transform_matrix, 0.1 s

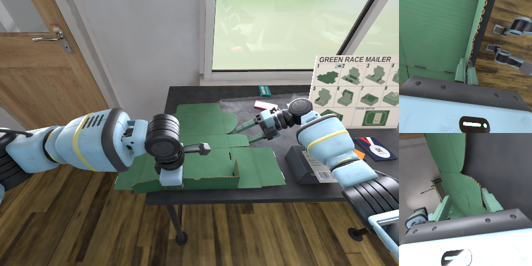R 632 -172 49, -1 83 -56, 0 -56 -83, 70. L 432 60 56, 0 -7 -100, -100 -1 0, 3. Base. Head 0 46. Camera 203 0 508, 70 0 -72, 0 -100 0
right matrix: 1.000 -0.004 -0.007 0.632 0.004 -0.562 0.827 -0.172 -0.007 -0.827 -0.562 0.049; gripper: 0.070
left matrix: 0.010 -1.000 0.004 0.432 -0.997 -0.010 -0.074 0.060 0.074 -0.003 -0.997 0.056; gripper: 0.003
base: 0.000 0.000 0.000
head: 0.001 0.802

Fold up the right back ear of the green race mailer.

right matrix: 1.000 -0.003 -0.006 0.632 0.003 -0.562 0.827 -0.172 -0.006 -0.827 -0.562 0.049
left matrix: 0.010 -1.000 -0.001 0.431 -1.000 -0.010 -0.009 0.056 0.009 0.001 -1.000 0.051; gripper: 0.026
head: 0.002 0.801
